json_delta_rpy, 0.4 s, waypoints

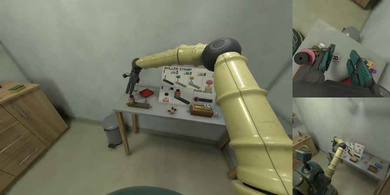R 831 193 887, -3 36 -93, 99 12 1, 46. Camera 138 6 1317, 81 5 -58, 6 -100 0

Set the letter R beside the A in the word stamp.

{"arm": {"position": {"x": 1.0, "y": 6.5, "z": -27.4}, "rotation": {"roll": 0.9, "pitch": 0.6, "yaw": 0.2}}}
